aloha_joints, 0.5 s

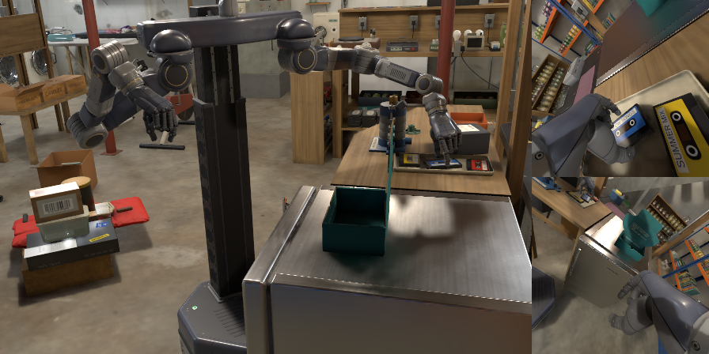R joints 96 64 -48 121 104 -105 -22, 298 -319 1056, -1 0 -100, 71 71 -1, 19, tips 15 23 125, 15 70 125, 6 44 74, -10 40 66, -21 40 59. L joints 94 81 -99 81 102 -46 -45, 447 515 878, 5 13 -99, -93 37 0, 43, tips 15 -7 124, 15 -87 126, 6 -44 74, -11 -40 66, -21 -39 60. Torso joints 562. Base. Camera 1619 -640 1438, -85 39 -36, 44 90 -5
[1.635, 1.408, -1.729, 1.410, 1.775, -0.800, -0.794, 0.45, 0.015, -0.007, 0.124, 0.015, -0.087, 0.126, 0.006, -0.044, 0.074, -0.011, -0.040, 0.066, -0.021, -0.039, 0.060, 1.677, 1.125, -0.840, 2.103, 1.823, -1.832, -0.381, 0.20, 0.015, 0.023, 0.125, 0.015, 0.070, 0.125, 0.006, 0.044, 0.074, -0.010, 0.040, 0.066, -0.021, 0.040, 0.059, 0.562, 0.000, 0.000, 0.000]

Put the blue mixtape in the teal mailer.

[1.631, 1.380, -1.740, 1.394, 1.759, -0.786, -0.808, 0.39, 0.015, -0.012, 0.124, 0.015, -0.082, 0.125, 0.007, -0.044, 0.075, -0.011, -0.040, 0.066, -0.021, -0.039, 0.060, 1.675, 1.126, -0.841, 2.103, 1.821, -1.831, -0.380, 0.19, 0.015, 0.023, 0.125, 0.015, 0.070, 0.125, 0.006, 0.044, 0.075, -0.010, 0.040, 0.065, -0.021, 0.040, 0.059, 0.562, 0.000, 0.000, 0.000]
